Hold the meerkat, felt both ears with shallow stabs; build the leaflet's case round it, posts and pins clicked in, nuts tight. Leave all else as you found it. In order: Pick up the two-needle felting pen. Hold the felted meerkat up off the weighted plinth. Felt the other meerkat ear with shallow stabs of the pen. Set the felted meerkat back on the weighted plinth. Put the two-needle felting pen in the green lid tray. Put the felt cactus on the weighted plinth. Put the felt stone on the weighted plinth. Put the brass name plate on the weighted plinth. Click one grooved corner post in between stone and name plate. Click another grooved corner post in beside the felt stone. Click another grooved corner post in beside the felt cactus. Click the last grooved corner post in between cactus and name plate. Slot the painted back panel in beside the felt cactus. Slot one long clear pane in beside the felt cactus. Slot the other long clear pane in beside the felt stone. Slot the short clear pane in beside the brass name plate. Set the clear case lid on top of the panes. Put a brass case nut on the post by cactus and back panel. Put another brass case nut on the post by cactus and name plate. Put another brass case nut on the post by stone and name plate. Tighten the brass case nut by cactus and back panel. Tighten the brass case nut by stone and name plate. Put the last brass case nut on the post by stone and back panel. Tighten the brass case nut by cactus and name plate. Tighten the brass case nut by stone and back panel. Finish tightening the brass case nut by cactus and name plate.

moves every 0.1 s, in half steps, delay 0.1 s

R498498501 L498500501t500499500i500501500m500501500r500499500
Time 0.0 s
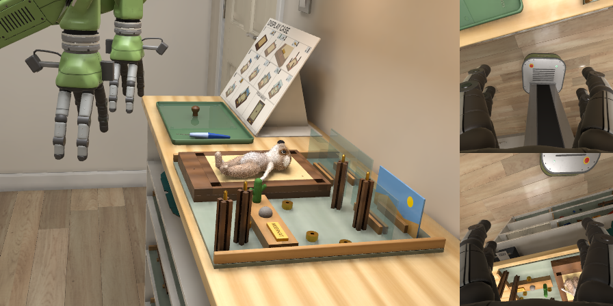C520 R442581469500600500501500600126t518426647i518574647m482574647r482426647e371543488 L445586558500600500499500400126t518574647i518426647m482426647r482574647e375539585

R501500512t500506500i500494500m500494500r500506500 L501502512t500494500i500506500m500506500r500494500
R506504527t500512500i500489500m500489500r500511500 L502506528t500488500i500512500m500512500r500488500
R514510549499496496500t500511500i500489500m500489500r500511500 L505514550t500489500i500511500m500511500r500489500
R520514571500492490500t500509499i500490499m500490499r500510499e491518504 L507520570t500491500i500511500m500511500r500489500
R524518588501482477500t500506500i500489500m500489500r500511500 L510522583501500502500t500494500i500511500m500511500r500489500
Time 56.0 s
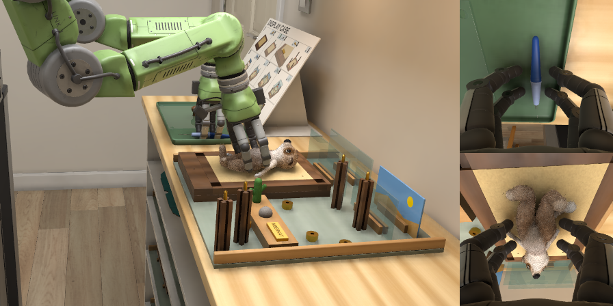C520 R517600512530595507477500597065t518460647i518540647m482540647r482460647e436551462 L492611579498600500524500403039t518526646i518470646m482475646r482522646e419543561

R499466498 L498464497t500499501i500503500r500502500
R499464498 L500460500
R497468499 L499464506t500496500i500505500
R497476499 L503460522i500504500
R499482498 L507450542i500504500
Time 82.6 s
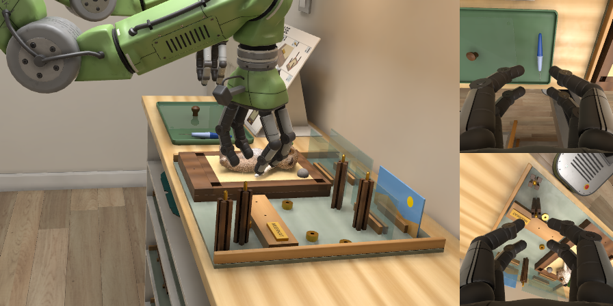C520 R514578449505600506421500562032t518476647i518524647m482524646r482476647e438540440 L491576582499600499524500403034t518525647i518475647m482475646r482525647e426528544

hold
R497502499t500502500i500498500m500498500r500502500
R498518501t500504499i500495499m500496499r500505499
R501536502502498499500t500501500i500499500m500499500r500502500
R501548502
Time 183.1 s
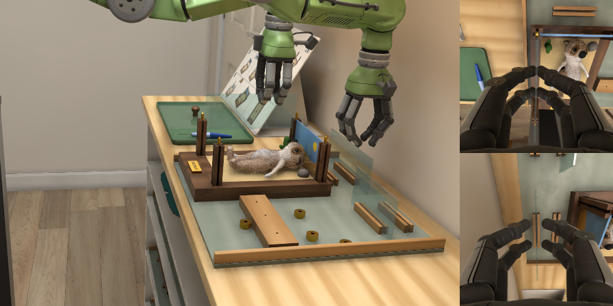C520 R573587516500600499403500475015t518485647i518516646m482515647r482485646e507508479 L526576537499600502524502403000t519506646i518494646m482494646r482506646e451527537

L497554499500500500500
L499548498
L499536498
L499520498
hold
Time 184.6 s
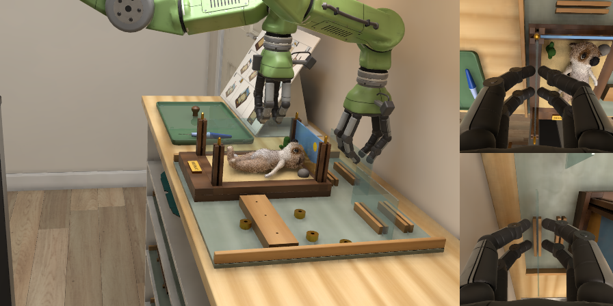C520 R573596517500600500403500475015t518485647i518516646m482515647r482485646e511505480 L526583537499600502524502403007t519512646i518489646m482488646r482511646e450531537

L485476525t500512501r500513501
L476484546i500492500
L464490568
L454492585m500498501
L447492597
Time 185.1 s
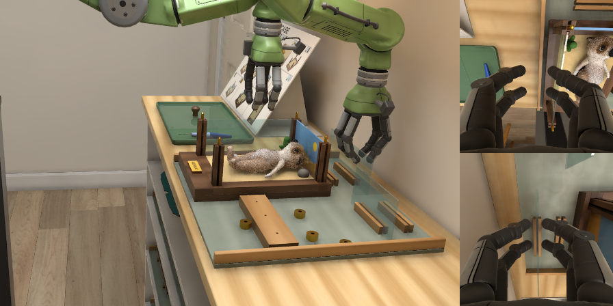C520 R573596516500600500403500475015t518485647i518516646m482515647r482485647e511505480 L520579549499600502524502403031t519524647i518476646m482477646r482524647e446529539

L445494603
L445496603501496502500
L446496602501490502500
L447496604501480504500
L446496605499470506500
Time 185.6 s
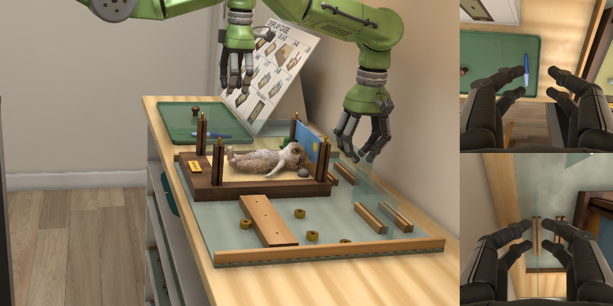C520 R573596517500600500403500475015t518485647i518516646m482515647r482485646e511505480 L505578578499600501529501404032t519524647i518476646m482476647r482524647e437528545

L446496605499464506500
L446496605499462506500
L445496603496462505500
L446496602496464505500
L452496593498470504500
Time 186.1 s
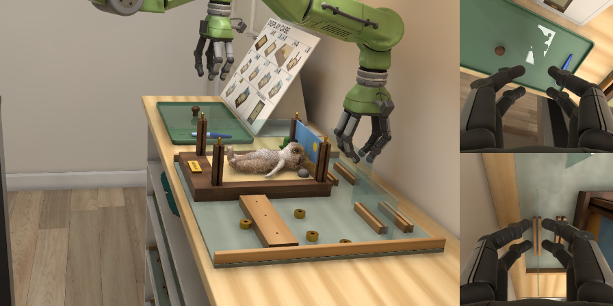C520 R573596517500600500403500475015t518485647i518516646m482515647r482485646e511505480 L490577607495600495559500420032t519524647i518476646m482476647r482524647e438526554

L459494581499478503500
L467496561501488502500
L475496541
L486496519
hold
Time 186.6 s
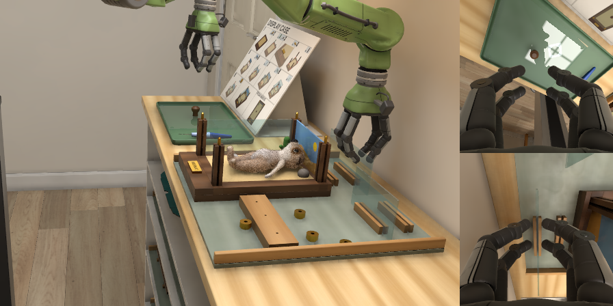C520 R573596517500600500403500475015t518485647i518516646m482515647r482485646e511505480 L481577625494600493570500429032t519524647i518476646m482476647r482524647e440523566

hold
hold
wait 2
Rt500505500i500495500m500495500r500505500
hold
Rt500505500i500495500m500495500r500505500
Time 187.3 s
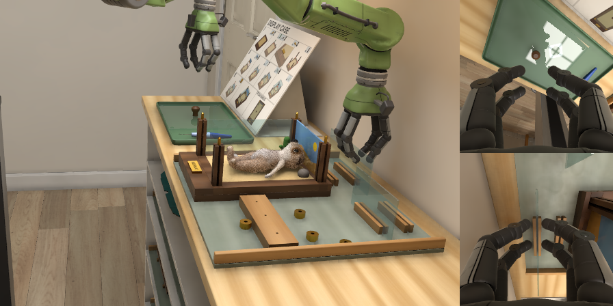C520 R573596517500600500403500475010t518487647i518514647m482513647r482487647e511505480 L481577625494600494570500428032t519524647i518476646m482476647r482524647e440523566

Rt500505500i500495500m500495500r500505500
Rt500505500i500495500m500495500r500505500
Rt500505500i500495500m500495500r500505500
R495488496t500505498i500493497m500493497r500507497e494516499
R495470496t500515492i500478488m500478488r500521488
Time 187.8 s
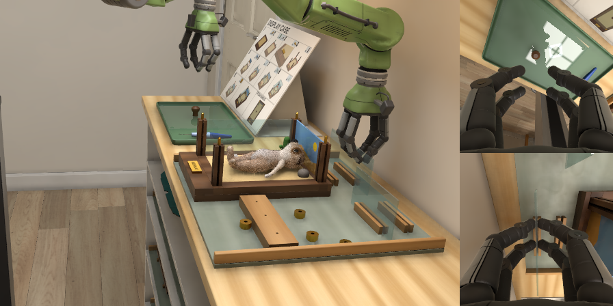C520 R573596517500600500403500475000t518493647i518509647m482508648r482492647e510506480 L481577625494600494570500428032t519524647i518476646m482476647r482524647e440523566

R495450496t500524485i500466477m500466477r500533477
R495434496t500526483i500464474m500463473r500536474
R493426493503494501500m500464474r500535475
R487422487507484500500t500524484
R471426479512468499500
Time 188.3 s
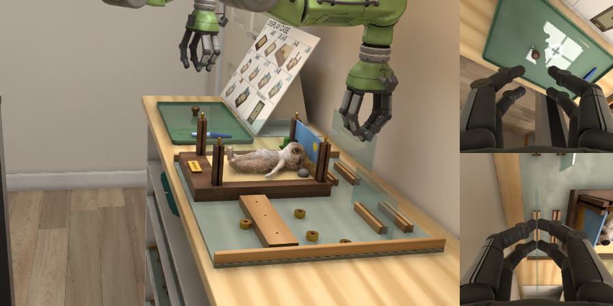C520 R573580516500600502404501472000t518495646i518507646m482507646r482494646e504513476 L481577625494600494570500428032t519524647i518476646m482476647r482524647e440523566

R451432468519450499500r500534476
R434444463523438499500
R425458464519432496500
R428472469513430494500
R435482476506428491500e453500477
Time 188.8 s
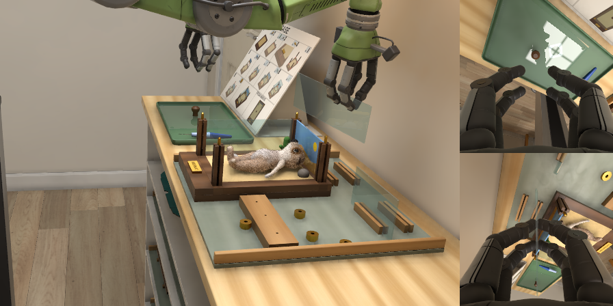C520 R559566509499598518426511433000t518495646i518507646m482507646r482494646e492521465 L481577625494600494570500428032t519524647i518476646m482476647r482524647e440523566

R439490481499428488500e453492484
R437492485494428487500
R429494485488430489500
R423492483482434488500
R423494483480442492500
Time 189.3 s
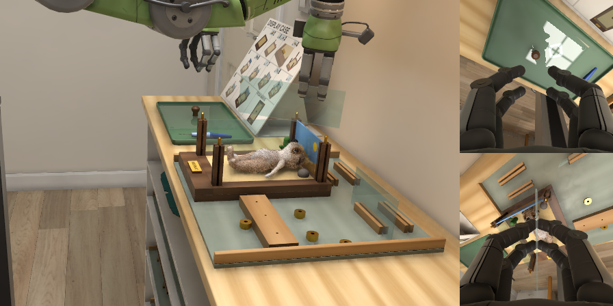C520 R541562505499599515485514402000t518495646i518507646m482507646r482494646e477521459 L481577625494600494570500428032t519524647i518476646m482476647r482524647e440523566

R428494484482454498500
R444502485486468500500
R468514488491480501500
R485516493497490502500
R495508496
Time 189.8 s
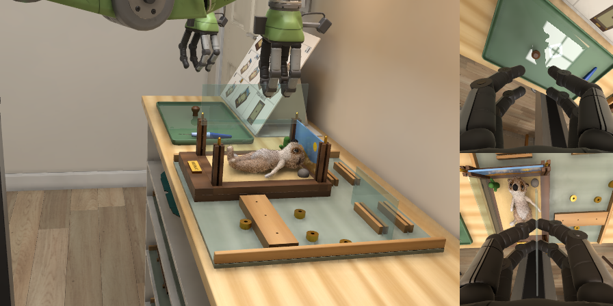C520 R525562501501600501523501403000t518495646i518507646m482507646r482494646e464519456 L481577625494600494570500428032t519524647i518476646m482476647r482524647e440523566

hold
R498500497498500501500
hold
hold
hold
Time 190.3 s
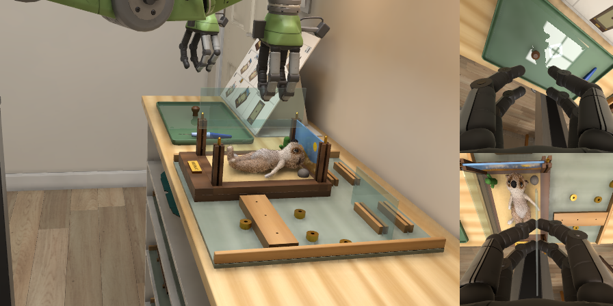C520 R525563500500600500524500403000t518495646i518507646m482507646r482494646e464519456 L481577625494600494570500428032t519524647i518476646m482476647r482524647e440523566

R513500494
R529502490501498497500
R538500488
R540500487499500498500
R534500489499500498500
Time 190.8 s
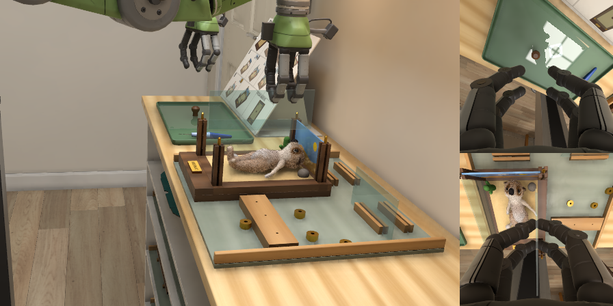C520 R530564499501600500525500403000t518495646i518507646m482507646r482494646e467519457 L481577625494600494570500428032t519524647i518476646m482476647r482524647e440523566

R523500491501498497500
R510500493
hold
R498498497
hold
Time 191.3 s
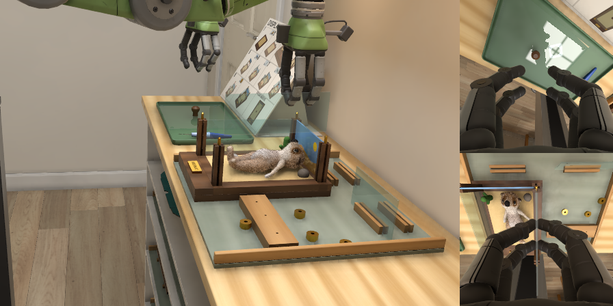C520 R536564498502600500526499403000t518495646i518507646m482507646r482494646e471519458 L481577625494600494570500428032t519524647i518476646m482476647r482524647e440523566

hold
R497502499499500498500
R496504498499502496500
R493506497501502494500
R493506497501500494500
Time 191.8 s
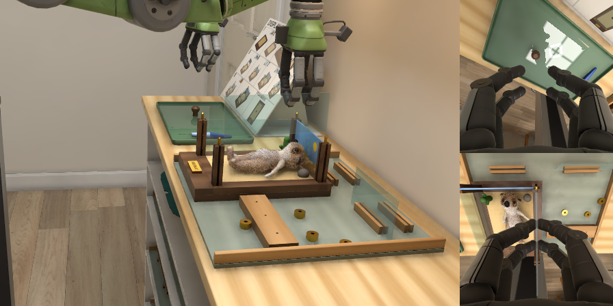C520 R536565498503600499525498403000t518495646i518507646m482507646r482494646e470520458 L481577625494600494570500428032t519524647i518476646m482476647r482524647e440523566

R495506496
R495504496502500496500
R495504496502500496500
R495506496
R495506496
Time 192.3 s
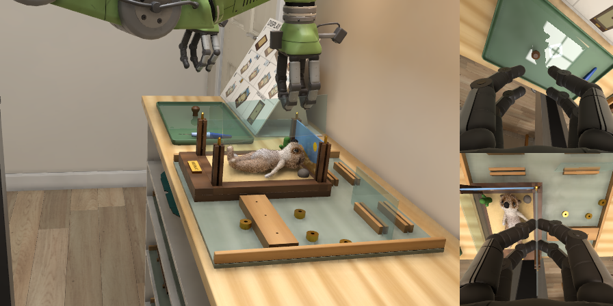C520 R535566498507600500525499403000t518495646i518507646m482507646r482494646e467522456 L481577625494600494570500428032t519524647i518476646m482476647r482524647e440523566

R496506498499500503500
R499506498499500506500
R503508498497500507500
R503508498498500508500
R502508499500500507500
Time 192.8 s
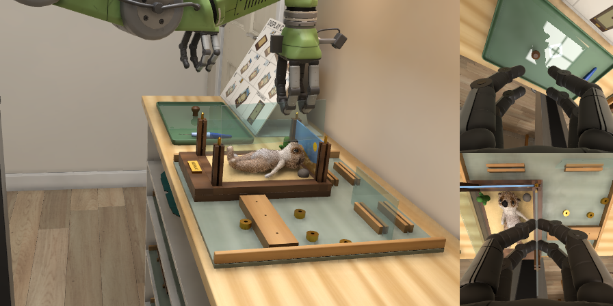C520 R535569498504600499526498403000t518495646i518507646m482507646r482494646e468522457 L481577625494600494570500428032t519524647i518476646m482476647r482524647e440523566

R502508499
R501508497499500503500
R501510497
R501510497
R502510499
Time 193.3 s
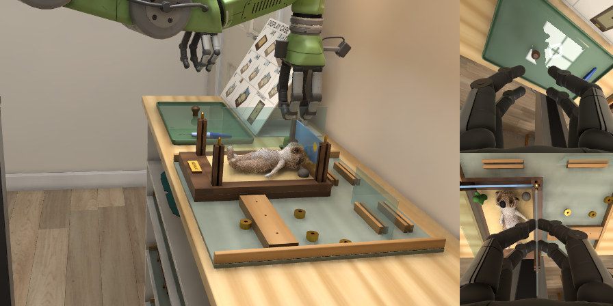C520 R535572498500600498526499403000t518495646i518507646m482506646r482494646e471522458 L481577625494600494570500428032t519524647i518476646m482476647r482524647e440523566

hold
R499502498
R499500498500500500500
hold
hold
hold
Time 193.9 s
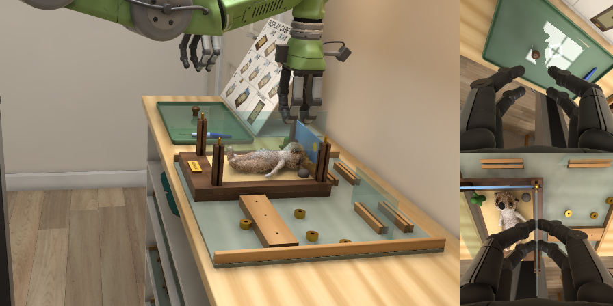C520 R536573498499600498525499403000t518495646i518507646m482506646r482494646e471523459 L481577625494600494570500428032t519524647i518476646m482476647r482524647e440523566

R498520497
R498544497
R499556498
R501554497
R499546498
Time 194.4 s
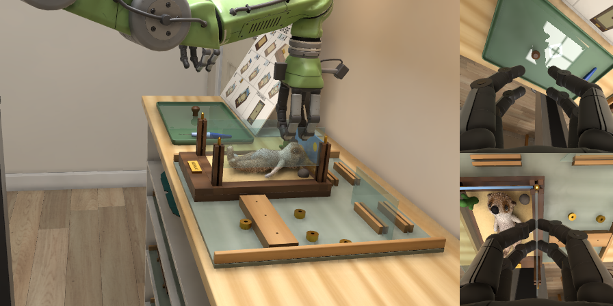C520 R536583498499600498525498403000t518495646i518507646m482507646r482494646e471526458 L481577625494600494570500428032t519524647i518476646m482476647r482524647e440523566

R499538498
R499522498
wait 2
Rt500518489i500471482m500472482r500527484
R499496498t500506497i500489495m500489495r500510496
Rt500499500i500501500m500501500r500499500
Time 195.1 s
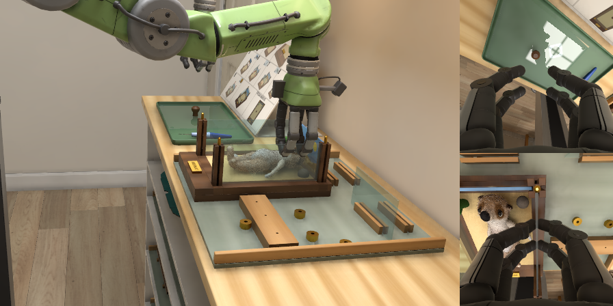C520 R536590498499600498525499403000t518495646i518507646m482507646r482494646e470530458 L481577625494600494570500428032t519524647i518476646m482476647r482524647e440523566

R499492498t500499500i500501500m500501500
R499478498t500499500i500501500m500501500r500499500
R499464498t500498499i500501499m500501499r500499499
R501462494500504500500t500494499i500505499m500505499r500495499
R509468489500510500500t500494500i500507500m500507500r500493500
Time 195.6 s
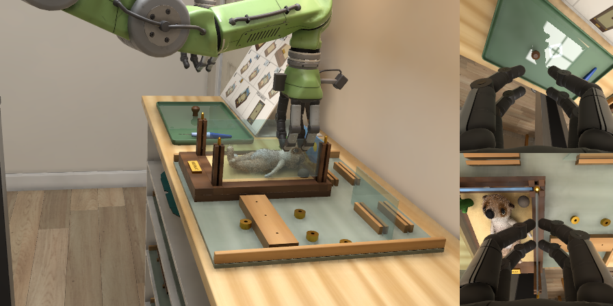C520 R536585498500600499525499403002t518492646i518510646m482510646r482492646e470528458 L481577625494600494570500428032t519524647i518476646m482476647r482524647e440523566

R525480476500524500500t500495501i500505501m500505501
R538490464500540500500i500502501
R548496457500556500500
R553500454500566500500
R550502453502572499500
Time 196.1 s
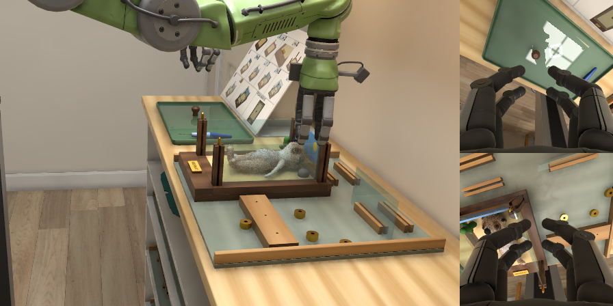C520 R544580491499600499495499400015t518485646i518516647m482516647r482485646e476526457 L481577625494600494570500428032t519524647i518476646m482476647r482524647e440523566

R549502455502574499500
R547504456501576497500
R548504457499576498500
R550506456499574498500
R552506455499572498500
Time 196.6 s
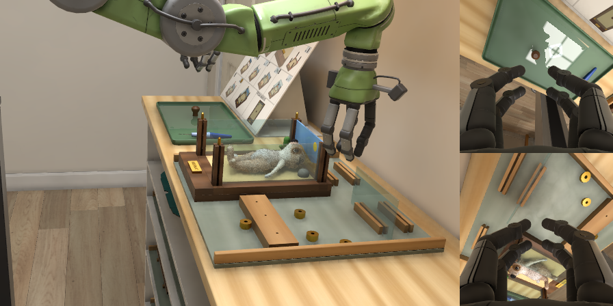C520 R558582479499600500431499427014t518485646i518516647m482516647r482485646e486527455 L481577625494600494570500428032t519524647i518476646m482476647r482524647e440523566

R549510455499564498500
R543512461501552497500
R530516472501534497500
R515518483499518498500
R504512492
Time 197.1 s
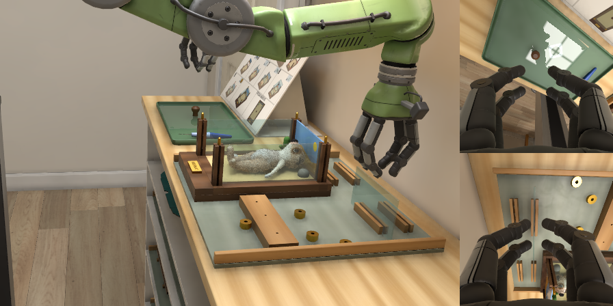C520 R571585469500600500404500473014t518485646i518516647m482516647r482485646e496525453 L481577625494600494570500428032t519524647i518476646m482476647r482524647e440523566

hold
R499498498502500499500
hold
hold
R497518499
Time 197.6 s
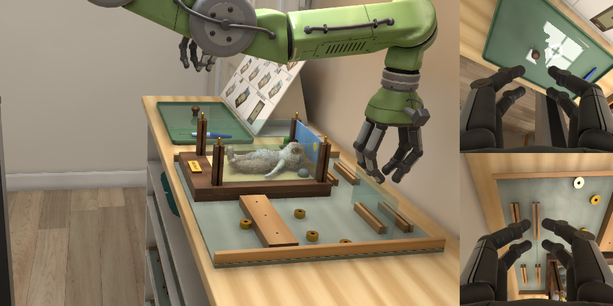C520 R572587468500600500403500476014t518485646i518516647m482516647r482485646e496526452 L481577625494600494570500428032t519524647i518476646m482476647r482524647e440523566

R497536499
R497542499
R497536499
R497520499
R497504499499500498500
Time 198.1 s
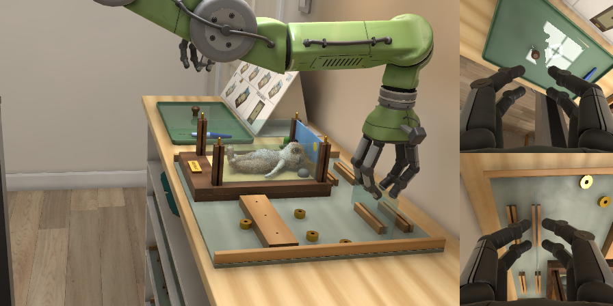C520 R572595468500600500403500476014t518485646i518516647m482516647r482485646e497528452 L481577625494600494570500428032t519524647i518476646m482476647r482524647e440523566

hold
hold
Rt500504501i500495500m500494500r500504501
hold
Rt500505500i500494500m500494500r500504500
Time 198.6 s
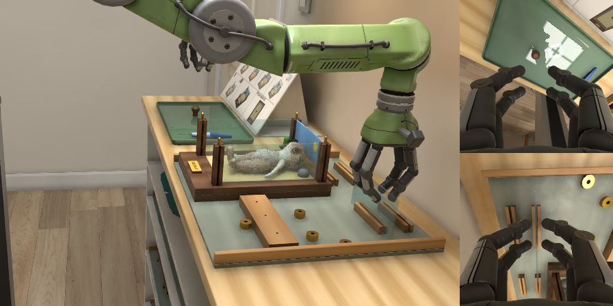C520 R572596469500600500403500476013t518486647i518515647m482515647r482485646e496528453 L481577625494600494570500428032t519524647i518476646m482476647r482524647e440523566

Rt500506500i500494500m500494500r500506500
Rt500506500i500494500m500494500r500506500
Rt500505500i500495500r500505500
Rt500506497i500492496m500491496r500507497
Rt500516491i500477487m500477487r500521488
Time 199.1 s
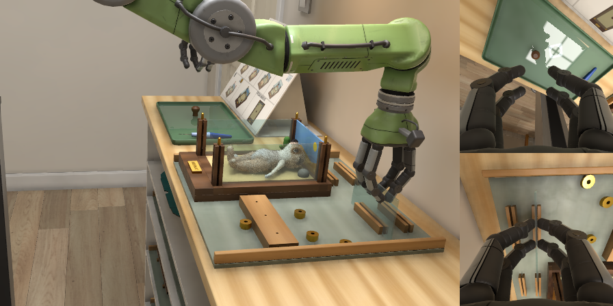C520 R572596469500600500403500476000t518493648i518508648m482508648r482492648e496528453 L481577625494600494570500428032t519524647i518476646m482476647r482524647e440523566

Rt500525484i500465476m500465475r500533477
Rt500527482i500463473m500462472r500536474
R499488498m500463473r500535475
R499468498
R499446498
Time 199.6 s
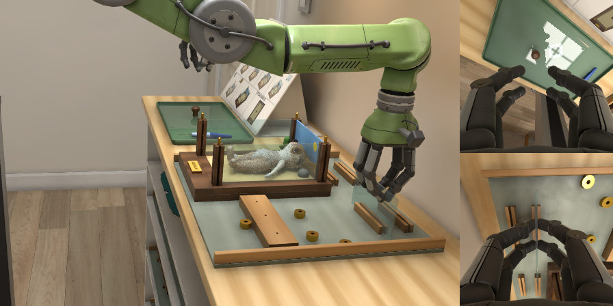C520 R572596469500600500403500475000t518494646i518507646m482506646r482494646e496528453 L481577625494600494570500428032t519524647i518476646m482476647r482524647e440523566

R499430498
R488430501502502499500
R478438507507504495500
R456448518515512490500
R431454530525522480500
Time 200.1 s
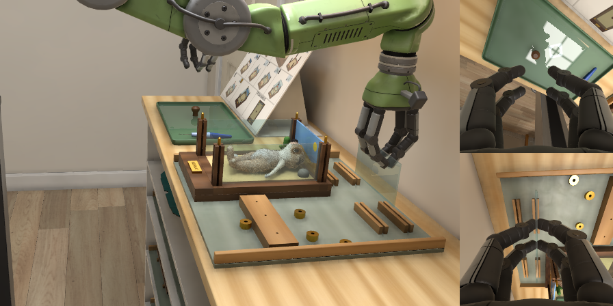C520 R570579470503600502403503477000t518495646i518507646m482506646r482494646e493526452 L481577625494600494570500428032t519524647i518476646m482476647r482524647e440523566

R407458542534528475500
R393462546537530472500
R389468550532526476500
R389472554521516485500
R393478559508504497500
